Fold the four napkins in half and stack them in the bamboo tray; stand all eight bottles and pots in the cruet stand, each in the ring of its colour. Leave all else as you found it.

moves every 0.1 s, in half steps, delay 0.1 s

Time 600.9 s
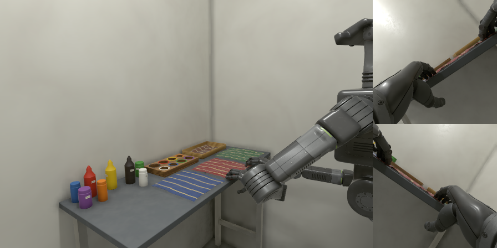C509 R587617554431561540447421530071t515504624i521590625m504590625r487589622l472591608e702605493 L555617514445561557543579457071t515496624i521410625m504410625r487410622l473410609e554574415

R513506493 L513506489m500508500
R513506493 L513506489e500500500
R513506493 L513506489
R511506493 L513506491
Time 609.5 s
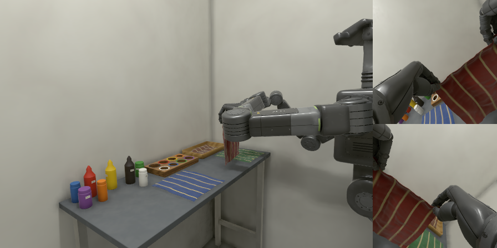C509 R575541579452585523424447537000t511549620i518554625m504556626r487548622l473551609e669571553 L547541539461584536563554444000t516458625i522449626m502453624r488453621l472451609e542529443

R538480574500494498500 L543480558496492498500e537482580
R539482578500494496500 L549482560498492498500e543482580
R540486574498492496500 L547488558498492498500
R537488565 L544490552498492500500
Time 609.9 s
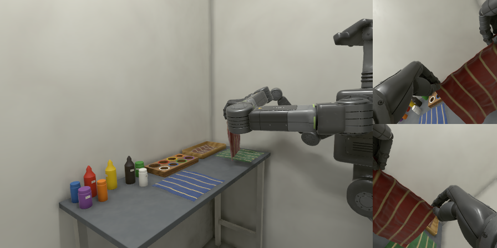C509 R582538594453586519420449533000t511549620i518554625m504556626r487548622l473551609e674565558 L557537552461586533567551446000t516457625i522449626m502453624r488453621l472451609e549526458

R530492551500496498500m500489494 L533494539498494500500
R523496538 L524496524498494500500
R512496521 L511496509m502507497
L504496500
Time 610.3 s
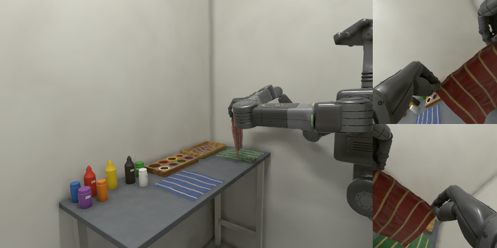C509 R586537601453587518419450531000t510549620i518554625m503556626r487548622l473551609e677563561 L563537559461587530569550447000t516457625i522448626m502453624r488453621l472451609e556525466

hold
R504496502500500500500
R504496502
hold
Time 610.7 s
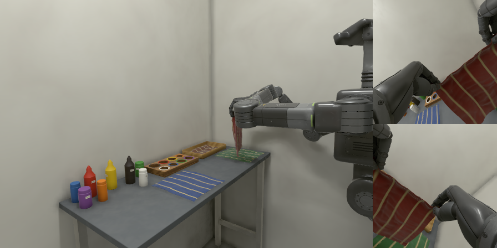C509 R586537601453587518419450531000t510549620i518554625m503556626r487548622l473551609e677562561 L563537559460587530569550448000t516457625i522449626m503454624r488453621l472451609e556525466

hold
hold
B501500500
B506502498
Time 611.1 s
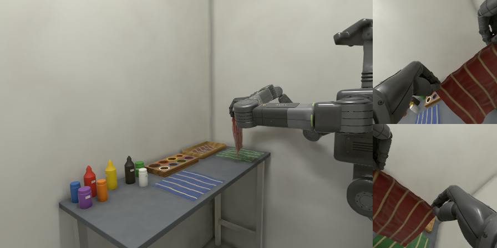C509 R587537602453587517419450531000t510549620i518554625m503556626r487548622l473551609e677562561 L563537559460587530569550448000t516457625i522449626m503454624r488453621l472451609e556525466

B515504495
B525506491
B535509488
B544511485
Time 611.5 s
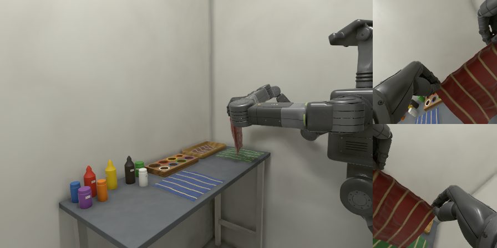C509 R581537609454587519420450533000t510549620i518554625m503556626r487548622l473551609e671562565 L556536568461586532567550446000t516457625i522449626m503454624r488453621l472451609e548525474

Lm502506496 B551513483
B554513482
L496500496 B557514481
B557514480
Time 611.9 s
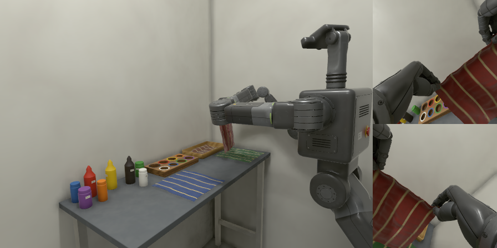C509 R570537624455587521422450537000t510549620i518554625m503556626r487548622l473551609e657562577 L543537584463587533565550443000t516457625i522449626m503454624r487453621l472451609e529525492

B555514480
B553513481
Rt508522488 B547511484
B540510487
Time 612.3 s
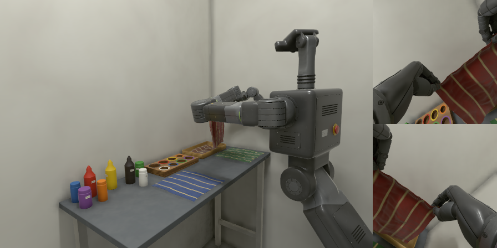C509 R559537643456587523424450542000t510549620i518554625m503556626r487548622l473551609e645562589 L530537604465587535561550439000t516457625i522449626m503454624r487453621l472451609e512525511

B532508489
B522505492
B512503496
hold
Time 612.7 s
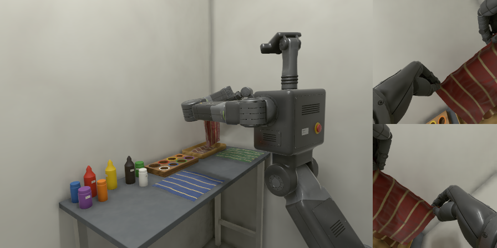C509 R556537650457587524425450543000t510549620i518554625m503556626r487548622l473551609e639562595 L526537611466587536560550437000t516457625i522449626m503454624r487453621l472451609e505525521

hold
hold
hold
hold
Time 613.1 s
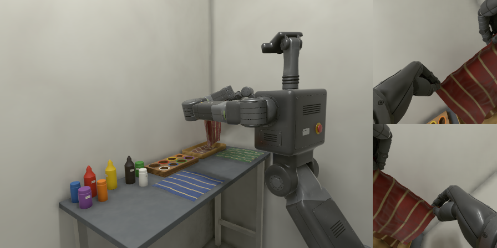C509 R557537649456587524425450543000t510549620i518554625m503556626r487548622l473551609e639562595 L527536610465587536560550438000t516457625i522449626m503454624r488453621l472451609e505525520

hold
hold
hold
hold
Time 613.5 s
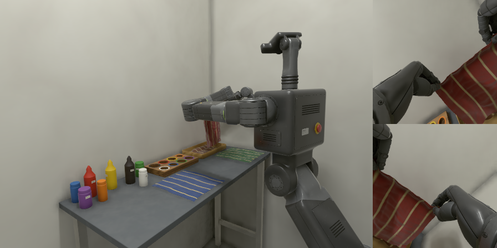C509 R556537649457587524425450543000t510549620i518554625m503556626r487548622l473551609e639562595 L526537611466587536560550438000t516457625i522449626m503454624r487453621l472451609e505525520

hold
hold
R498498498500500500500 L498498498500500500500
hold
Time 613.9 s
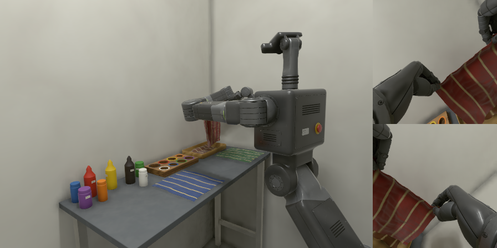C509 R556537649457587524425450543000t510549620i518554625m503556626r487548622l473551609e639562595 L526537611466587536560550438000t516457625i522449626m503454624r487453621l472451609e505525520

hold
R502496498
hold
hold
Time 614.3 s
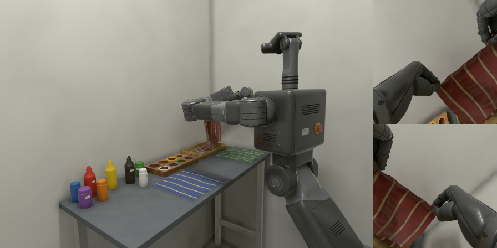C509 R556537649456587524425450543000t510549620i518554625m503556626r487548622l473551609e639562595 L526537611466587536560550437000t516457625i522449626m503454624r487453621l472451609e505525520

hold
hold
hold
hold
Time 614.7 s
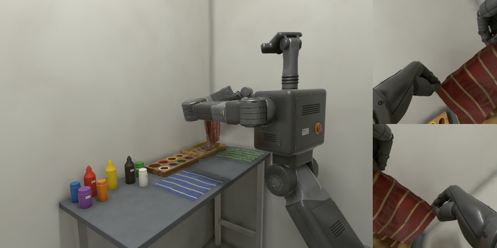C509 R556537649456587524425450543000t510549620i518554625m503556626r487548622l473551609e639562595 L526537611466587536560550437000t516457625i522449626m503454624r487453621l472451609e505525520

hold
hold
hold
hold
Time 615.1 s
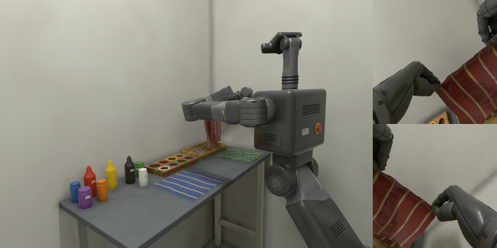C509 R556537649456587524425450543000t510549620i518554625m503556626r487548622l473551609e639562595 L526537611466587536560550437000t516457625i522449626m503454624r487453621l472451609e505525520

hold
hold
hold
hold
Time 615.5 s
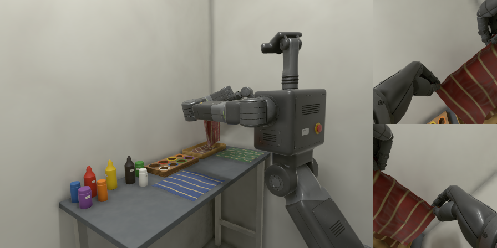C509 R556537649456587524425450543000t510549620i518554625m503556626r487548622l473551609e639562595 L526537611466587536560550437000t516457625i522449626m503454624r487453621l472451609e505525520

hold
hold
hold
R503498494 L490500497
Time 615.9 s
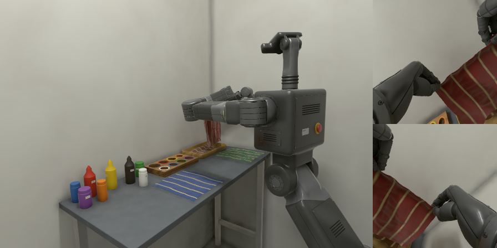C509 R556537649456587524425450543000t510549620i518554625m503556626r487548622l473551609e639562595 L526537611466587536560550437000t516457625i522449626m503454624r487453621l472451609e505525520

R503502488 L480504498
R506506482 L470510501
R506512480 L466514501
R505516484 L470518501500498500500
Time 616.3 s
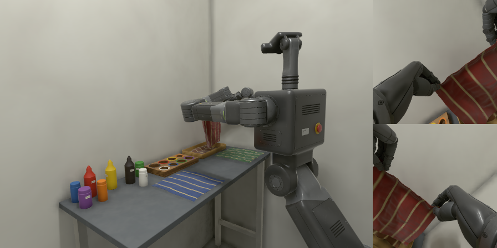C509 R556539645456587524425450543000t510549620i518554625m503556626r487548622l473551609e640564594 L521539612466587536560550437000t516457625i522449626m503454624r487453621l472451609e503526519

R505522490 L478522500
R504526496 L486528499
R504532500 L490534495
R504536502 L494538495
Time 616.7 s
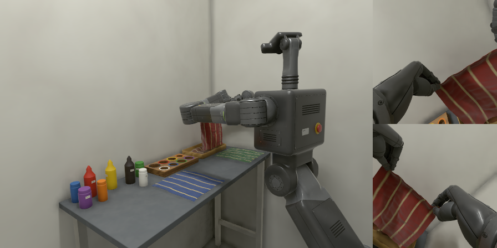C509 R556545645456587524425450543000t510549620i518554625m503556626r487548622l473551609e642568592 L520545612466587536560550438000t516457625i522449626m503454624r487453621l472451609e502529518

R502538502 L494538495
R500534504 L492536495e498516496
R495530508 L488534497e496512496
R489530513 L486530499
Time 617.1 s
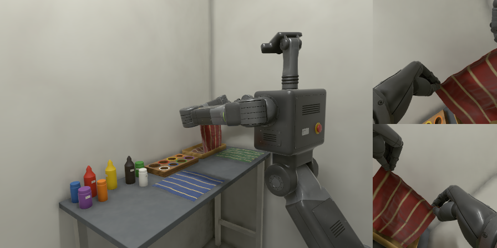C509 R556551645456587524425450543000t510549620i518554625m503556626r487548622l473551609e643571589 L520551613466587536560550438000t516457625i522449626m503454624r487453621l472451609e502533517

R485530517 L484532503
R482526519 L484528503
R482524519 L484528503
R483524517 L484526503
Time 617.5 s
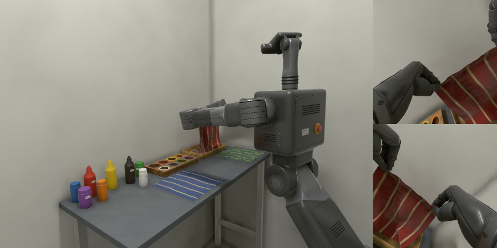C509 R552557648456587524425450543000t510549620i518554625m503556626r487548622l473551609e641573589 L517557614466587536560550438000t516457625i522449626m503454624r487453621l472451609e502536517

R483524517 L484526505
R483524517 L484526505
R482524519 L483526507
R482522519 L483526507
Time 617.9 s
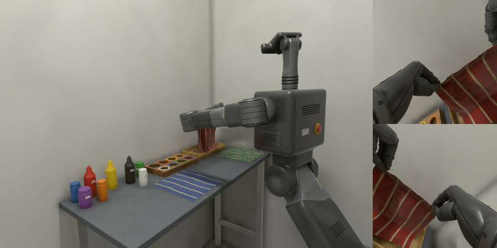C509 R548562652456587524425450543000t510549620i518554625m503556626r487548622l473551609e638573588 L515562616466587536560550438000t516457625i522449626m503454624r487453621l472451609e502538516

R482522519502502500500 L483526507
R481522516 L481524506e502504500
R481524516 L481524508
R480522518 L479522508
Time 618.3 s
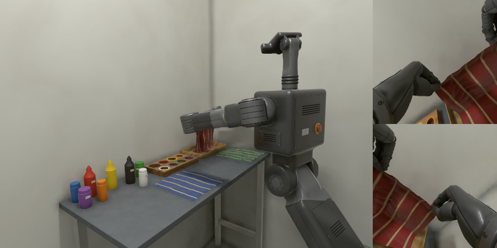C509 R544567655456587524425450543000t510549620i518554625m503556626r487548622l473551609e635572588 L512566618466587536560550438000t516457625i522449626m503454624r487453621l472451609e503539516

R480522518 L481524508
R480520518 L479522510
R480522518 L479524510
R478520520 L477524510
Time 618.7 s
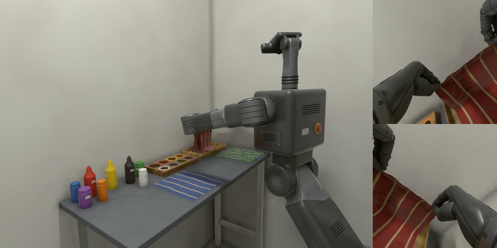C509 R540571658456587524425450543000t510549620i518554625m503556626r487548622l473551609e631571588 L509571621466587536560550438000t516457625i522449626m503454624r488453621l472451609e504542517

R478520520 L477522510
R478518520 L477520512
R480520520 L477520512
R480516518 L479518512
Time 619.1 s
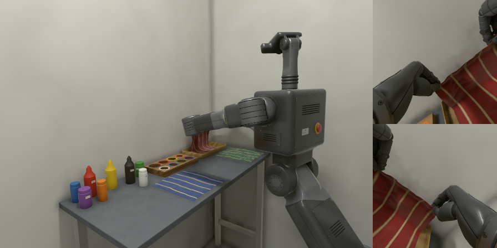C509 R535576662456587524425450543000t510549620i518554625m503556626r487548622l473551609e627569588 L505575624466587536560550438000t516457625i522449626m503454624r487453621l472451609e505543517

R483514517 L479516510
R487510513 L483512507
R491504511 L488508503
L492504499
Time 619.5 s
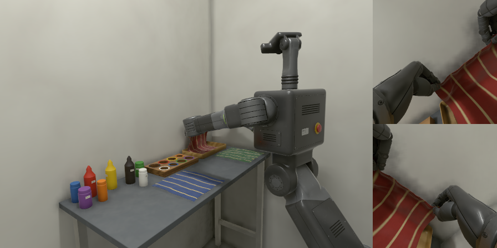C509 R532578665456587524425450543000t510549620i518554625m503556626r487548622l473551609e623566589 L503578626466587536561550438000t516457625i522449626m503454624r488453621l472451609e506544518

L494500497
hold
hold
R504504500 L498504496
R506512501 L498512496
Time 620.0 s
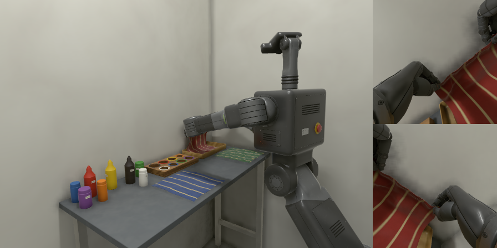C509 R532579665456587524425450543000t510549620i518554625m503556626r487548622l473551609e623566589 L502578627466587536560550438000t516457625i522449626m503454624r487453621l472451609e507544518

R508520501 L503522494
R510526499 L505526492e506508503
R512528497 L509528491
R516526495502500500500 L509528489
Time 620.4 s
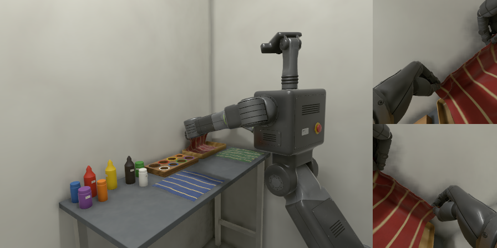C509 R533584664456587524425450543000t510549620i518554625m503556626r487548622l473551609e624568587 L504584626466587536560550438000t516457625i522449626m503454624r487453621l472451609e507546518

R519522494 L513528487500500502500
R521522490 L515526483
R523522488 L518522481
R523522488 L520522480
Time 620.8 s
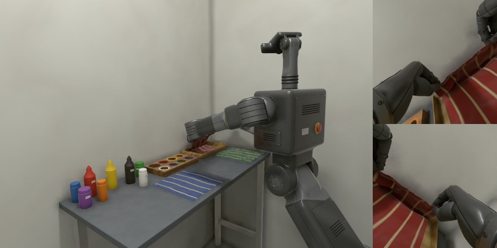C509 R536588663456586525425450543000t510549620i518554625m503556626r487548622l473551609e628572586 L507588624465586537560550438000t516457625i522449626m503454624r487453621l472451609e508549518

R525520486502502502500 L520522480502498502500
R525520486 L522522478
R525520484 L520522478
R523518486 L520520478
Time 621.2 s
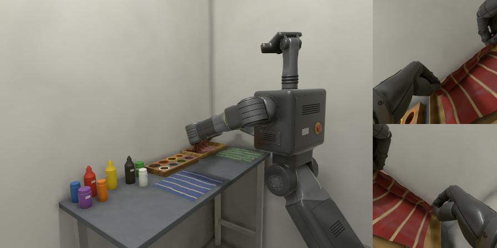C509 R541593660455586525426449543000t510549620i518554625m503556626r487548622l473551609e633577583 L512593621464586537560552439000t516457625i522449626m503454624r487453621l472451609e509553516

R523518486 L518520479
R523516486502500502500 L520520480500500502500e502510498
R523516484 L520520478e500508496
R523516484 L520516478502500502500
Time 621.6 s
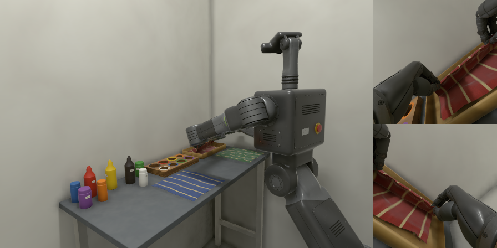C509 R545597657454585526426448542000t510549620i518554625m503556626r487548622l473551609e637581580 L516597618464585538559552439000t516457625i522449626m503454624r488453621l472451609e509555516

R523514484 L518514477
R521512488 L516514481
R517508489 L512510483
R513504493 L507508487
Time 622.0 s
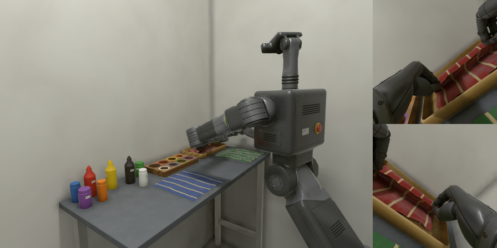C509 R548599655454585526426448542000t510549620i518554625m503556626r487548622l473551609e641584578 L519599615464585538559553439000t516457625i522449626m503454624r488453621l472451609e510557515

L503504490
hold
hold
hold
R506498499 L501498492
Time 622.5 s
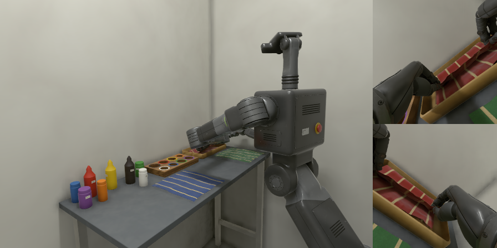C509 R548600654454585526426448542000t510549620i518554625m503556626r487548622l473551609e642584578 L520600615464585538559553439000t516457625i522449626m503454624r488453621l472451609e510558515

R510498495t508521489 L505498490
R511498493t507514493i502486494m501492496r500502500l499502500 L505498488t502475488i498516493m502503498r500497501l500497500
R510496495500500498500t506499501i502495498m501497498r500506500l500505500 L505498490498498498500t500489496i499507497m501499500r500496501
R506496499499500494500t504486504i502505500m501504499r500509500l500510500 L501498492494498495500t500505500i501495500m500490501r500493500l500491500
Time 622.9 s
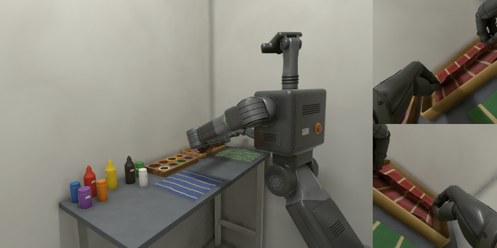C509 R550600653455585526426448542000t512549621i521554625m503556626r487550622l472552609e643585577 L521599614464585538560552439000t515457624i519447626m504452624r488451622l472449609e510558514

R504494500497502492500t503487504i500503500m501501499l500505500 L501496494493500493500t500502500i502501499m500495501r500496500l500496500
R502492498495502492500t503482503i500508500m501507499r500508500l500506500 L500494496493500493500t498509500i501496498m501489501r500492500l501494500
R500492496495500492500t501493501i500503500m500502500r500504500l500504500 L502492496493500493500t499504500i500498499m501497500r500497500
R500490496495500490500t500493500i500507500m500507500r500508500l500507500 L502490496493500493500t500508500i500493500m500493500r500492500l500494500
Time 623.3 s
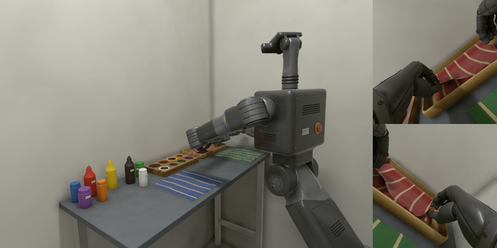C509 R551599653459588523423453544015t515531625i521561625m504561625r487560622l472561609e643584578 L521599613468589533562546437005t515463624i521444625m504442625r488443622l473442609e509557514

R503488494495500490500t500499500i500502500m500502500r500503500 L504488496493502493500t500503500i500497501m500498500r500497500
R505486492495500492500t500494500i500507500m500507500r500507500l500508500 L505486494495500494500t500507500i500493500m500493500r500492500l500493500
R509484491t500499500i500502500m500502500r500502500l500503500 L507484491496500496500t500502500i500497500m500498500r500497500l500497500
R511482491498500496500t500495500i500505500m500505500r500506500l500506500 L509482489496500496500t500507500i500493500m500493500r500493500l500493500
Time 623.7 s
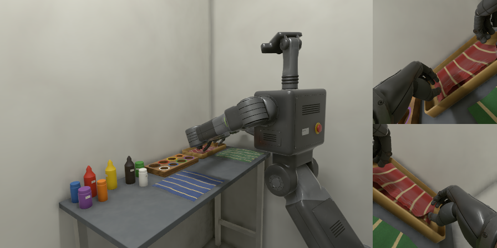C509 R552597652464591520421459545024t515527625i521566625m504567625r487567622l472569609e642582580 L523597612471591530564541435017t515469624i521437625m504437625r487436622l472435609e509556515

R517480489t500498500i500502500m500501500r500502500l500502500 L509480487t500502500i500498500m500498500r500498500l500497500e494486503
R521470486498500496500t500494500i500506500m500505500r500506500l500506500 L511472485496500498500t500507500i500493500m500493500r500493500l500493500
R526464482496500496500t500498500i500502500m500502500r500501500l500501500 L512464481496500498500t500502500i500498500m500498500r500498500l500498500
R524456478497500494500t500494500i500506500m500507500r500506500l500506500 L514456477494500495500t500507500i500493500m500493500r500493500l500493500
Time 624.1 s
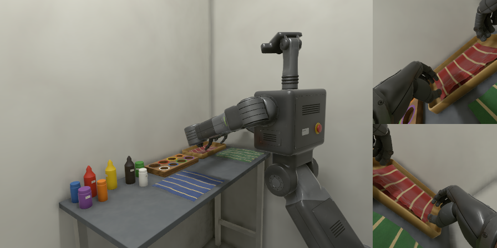C509 R556592650467592519420462546032t515523625i521571625m504570625r487571622l472573609e646582581 L525592610473592528564538434028t515474624i521432625m504431625r487431622l472429609e507553515

R520456476497500494500t500498500i500502500m500502500r500502500l500502500 L512456475494500495500t500502500i500498500m500498500r500498500l500498500
R516454473497500494500t500493500i500506500m500506500r500507500l500507500 L512454473495500494500t500507500i500493500m500493500r500494500l500493500
R514454473497500494500t500498500i500501500m500501500r500502500l500502500 L512456473t500502500i500498500m500498500r500499500l500498500
R510456475497500494500t500493500i500506500m500506500r500506500l500506500 L510458473496500496500t500507500i500493500m500494500r500493500l500493500
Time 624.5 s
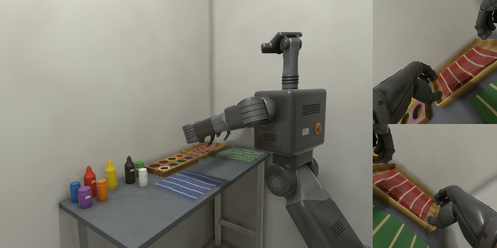C509 R560585645471594517419466547043t515518625i521576625m504576625r487577622l472579610e648580582 L528584605476594525565534432039t515480624i521426625m504426625r487426622l472423609e505551514

R506460478t500498500i500502500m500502500r500501500l500501500 L506462476496500496500t500502500i500498500m500499500r500498500l500498500
R502470482498498496500t500493500i500507500m500507500r500506500l501506500 L504468480496500496500t500507500i500494500m500494500r500493500l500493500e490482499
R501478484 L503478484t500507500i500494500m500494500r500494500
R501486490498500498500l500504500 L501488490m500494500l500495500
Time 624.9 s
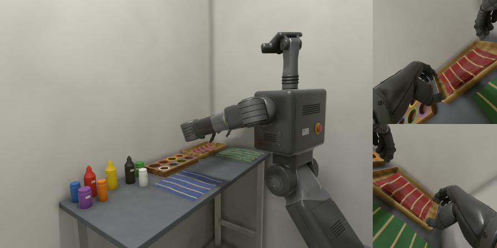C509 R561579642473595516417469547055t515512625i521582625m504582625r487582622l473585610e648578584 L529578601479595523566531432051t514486624i521420625m504420625r487419622l472417610e503548514

hold
hold
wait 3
R498498496
R497496494 L501496494
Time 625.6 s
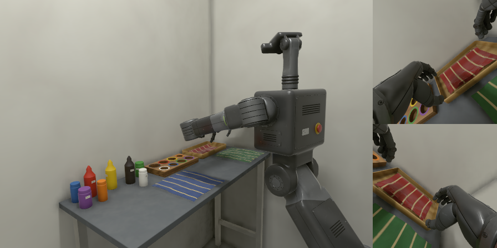C509 R561578642474595515418469548057t515511625i521583625m504583625r487583622l472586610e648578584 L529578601479595523566531432057t514489624i521417625m504417625r487417622l472415610e503547514

hold
hold
hold
hold
B495498502
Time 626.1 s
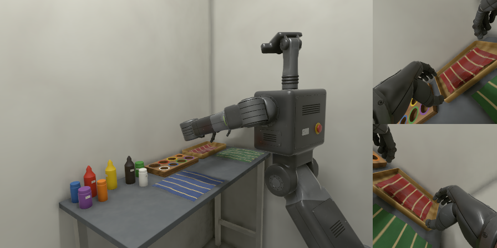C509 R560578641473595515417469547057t515511625i521583625m504583625r487583622l472586610e648578584 L529578601479595523566531432057t514489624i521417625m504417625r487417622l472415610e503547514

B484495505
B472491509
B461487512
B451484515
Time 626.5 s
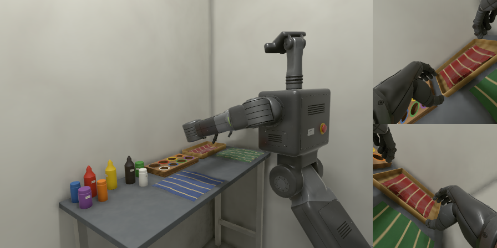C509 R567578632473595515416469545057t515511625i521583625m504583625r487583622l472586610e655578579 L537578590478595522568531434057t514489624i521417625m504417625r487417622l472415610e511547505

B443481518
B439480520
B438479520
B439479519
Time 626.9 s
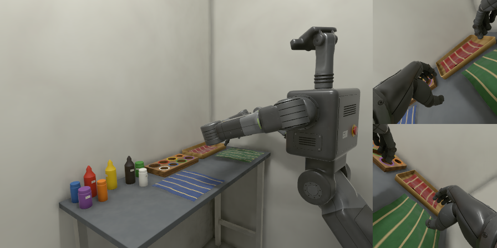C509 R580578616472595513414469541057t515511625i521583625m504583625r487583622l472586610e671578566 L552578573477595521571531437057t514489624i521417625m504417625r487417622l472415610e532547484

B442480518
B446482517
B455485515
B465489511
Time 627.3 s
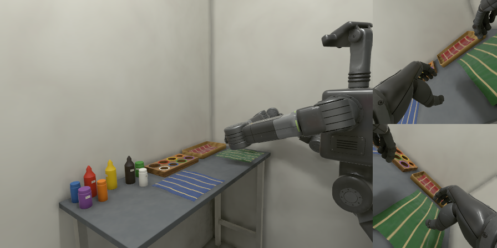C509 R593577601471595512412469536057t515511625i521583625m504583625r487583622l472586610e687578556 L568577556476595520574531441057t514489624i521417625m504417625r487417622l472415610e552547467

B476492508
L492502501 B488496504
hold
hold
